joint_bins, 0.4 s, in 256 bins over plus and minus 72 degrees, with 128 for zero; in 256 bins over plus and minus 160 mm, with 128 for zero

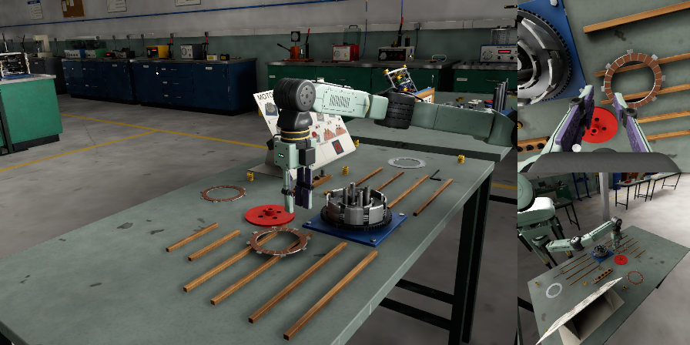R joints -45 100 -81 51 92 -103 -86, 444 626 83, 0 0 -100, -5 100 0, 33. Torso joints 608. Base. Camera -267 1243 468, 77 -56 -31, -60 -80 -4

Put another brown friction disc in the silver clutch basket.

126 127 128 125 126 128 111 70 128 128 128 128
